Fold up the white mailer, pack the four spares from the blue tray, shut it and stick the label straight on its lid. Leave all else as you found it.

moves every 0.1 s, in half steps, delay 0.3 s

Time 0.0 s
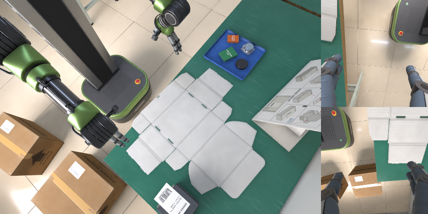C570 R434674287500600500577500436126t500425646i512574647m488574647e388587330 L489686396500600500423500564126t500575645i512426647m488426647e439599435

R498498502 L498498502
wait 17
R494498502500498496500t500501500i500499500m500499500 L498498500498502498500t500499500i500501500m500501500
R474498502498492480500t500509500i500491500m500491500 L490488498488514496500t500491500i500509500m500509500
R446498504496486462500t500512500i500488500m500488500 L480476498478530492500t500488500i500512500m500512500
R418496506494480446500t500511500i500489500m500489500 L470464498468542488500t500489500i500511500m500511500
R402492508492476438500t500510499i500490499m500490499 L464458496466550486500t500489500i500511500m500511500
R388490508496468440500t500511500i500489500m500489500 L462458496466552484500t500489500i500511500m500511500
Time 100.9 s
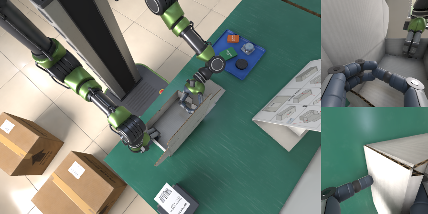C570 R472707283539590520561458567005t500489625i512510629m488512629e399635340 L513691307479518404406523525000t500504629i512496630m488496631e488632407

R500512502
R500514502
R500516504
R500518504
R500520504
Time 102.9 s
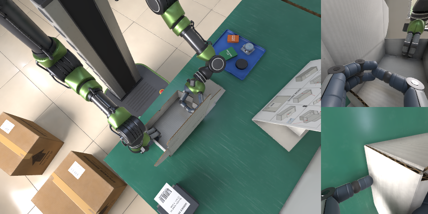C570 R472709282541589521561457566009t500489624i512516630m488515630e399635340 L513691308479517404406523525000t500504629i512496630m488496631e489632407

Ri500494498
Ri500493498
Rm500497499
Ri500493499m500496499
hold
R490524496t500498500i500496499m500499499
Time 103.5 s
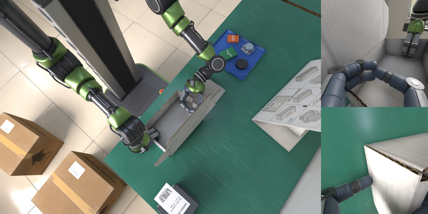C570 R472709282540589520561457566008t500489624i512514629m488515629e399635340 L513691308479517404406523525000t500504629i512496630m488496631e489632407

R490524494
R490526492t500498500i500497498m500500499
R490526494t500500499
R492526496t500501500
R492528498
R494528498
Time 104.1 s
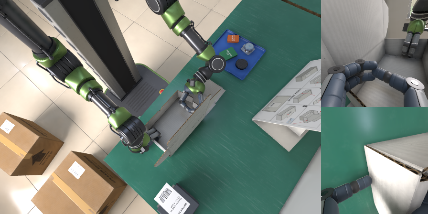C570 R472709282540589520562457566010t500487624i512514629m488515629e399635339 L513691308479517404406523525000t500504629i512496630m488496631e489632407

R494528500m500499499
R496526500
R496526502
hold
hold
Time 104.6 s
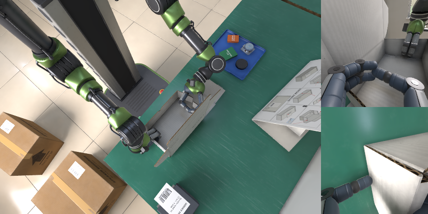C570 R472709282540589520562457566010t500488624i512514629m488515629e399635339 L513691308478517404406522525000t500504629i512496630m488496631e489632406

hold
R492528496t500495502i500502500m500504500
R488528492t500491504i500504501m500506501
R488528492t500488505i500507501m500508501
R488528492t500493504i500505502m500507502
Ri500502501m500505501
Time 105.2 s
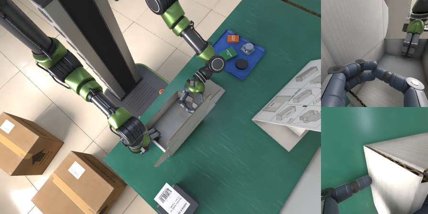C570 R472709282541589521561457566014t500486625i512516629m488517629e399635339 L513691307479517404406523525000t500504629i512496630m488496631e489632407

R490528496t500498502m500503502
Rt500497502m500501501
Rt500496502i500495500
Ri500494500m500499500
Rt500495503i500493500m500498500
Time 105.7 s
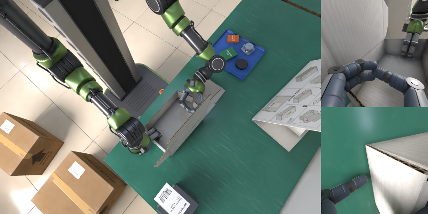C570 R472709281540589520562457566030t500479628i512527631m488526631e400635339 L513691308479517404406522525000t500504629i512496630m488496631e489632407

Ri500492500m500497500
Rt500494503i500491499m500497500
R492528498t500500501i500497499m500498499
R494528500t500502499i500497498m500498498
R496528502
R498526504t500502499i500497499
R500526506t500501500m500499500
R502526506
R502526506
